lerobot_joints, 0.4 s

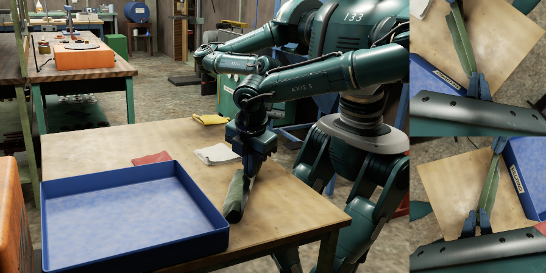R joints 65 32 -88 133 46 -79 21, 327 -9 128, 29 33 -90, 95 -22 22, 11. L joints 96 34 -113 95 110 -66 -109, 441 116 125, -18 -20 -96, -32 94 -14, 2. Torso joints 434. Base. Camera 891 757 518, -43 -83 -37, -89 45 2
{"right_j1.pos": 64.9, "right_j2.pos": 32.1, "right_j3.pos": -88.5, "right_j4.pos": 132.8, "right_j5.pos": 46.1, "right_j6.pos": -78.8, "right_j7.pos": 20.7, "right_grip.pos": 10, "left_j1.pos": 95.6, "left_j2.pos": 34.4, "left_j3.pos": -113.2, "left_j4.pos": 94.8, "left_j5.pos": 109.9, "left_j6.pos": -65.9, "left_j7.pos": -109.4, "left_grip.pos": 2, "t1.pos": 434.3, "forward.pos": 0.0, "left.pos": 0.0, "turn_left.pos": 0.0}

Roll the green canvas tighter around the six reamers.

{"right_j1.pos": 63.4, "right_j2.pos": 34.1, "right_j3.pos": -87.4, "right_j4.pos": 132.4, "right_j5.pos": 46.0, "right_j6.pos": -77.4, "right_j7.pos": 22.9, "right_grip.pos": 7, "left_j1.pos": 95.3, "left_j2.pos": 32.6, "left_j3.pos": -113.4, "left_j4.pos": 92.8, "left_j5.pos": 109.6, "left_j6.pos": -65.6, "left_j7.pos": -104.5, "left_grip.pos": 3, "t1.pos": 434.3, "forward.pos": 0.0, "left.pos": 0.0, "turn_left.pos": 0.0}
